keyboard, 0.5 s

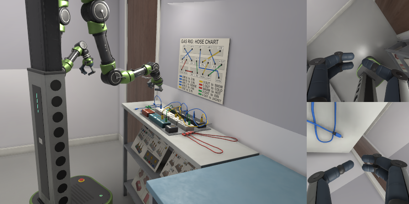R 15 350 1831, -19 66 73, -84 -49 22, 16, tips 0 -17 130, 12 16 130, -12 16 130. L -539 276 1966, -17 94 30, 94 24 -23, 16, tips 0 17 130, 12 -16 131, -12 -16 130. Base. Camera 1334, 1 24 97, 100 -3 0

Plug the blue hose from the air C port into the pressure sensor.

R> d6 f77 w15 k5 q11 l9
